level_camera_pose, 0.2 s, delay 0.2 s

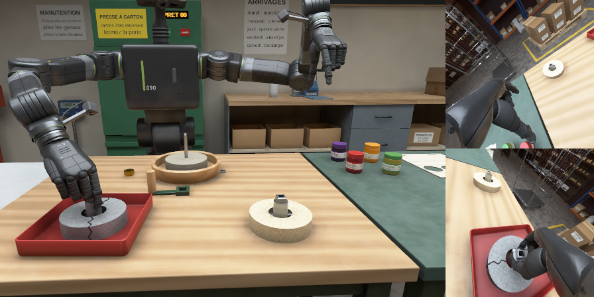R -274 268 548, 12 99 12, 73 0 -69, 11, tips 15 29 124, 16 66 126, 6 45 63, -10 43 56, -22 42 51. L 266 30 804, 0 100 0, -12 0 99, 66, tips 15 10 124, 15 -98 126, 6 -44 75, -10 -40 67, -22 -39 60. Camera 326, 0 27 96, 100 0 0
R432567387512599512573500431011t500500500i500500500m500500500r500500500l500500500 L566508451500600500488500599066t500500500i500500500m500500500r500500500l500500500

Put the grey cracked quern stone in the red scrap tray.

R432566387512599512573500431015t499496500i499503500r500499500 L558515437496600500481499598043t500487501i500520500r500500499l500500499
